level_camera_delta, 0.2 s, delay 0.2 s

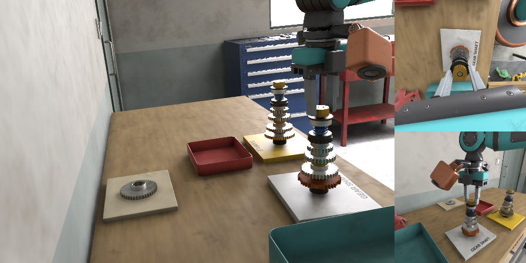R 232 200 692, 1 100 0, 93 -1 38, 38. Camera 402, -3 32 95, 100 8 0

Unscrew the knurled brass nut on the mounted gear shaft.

R500500501500624500500
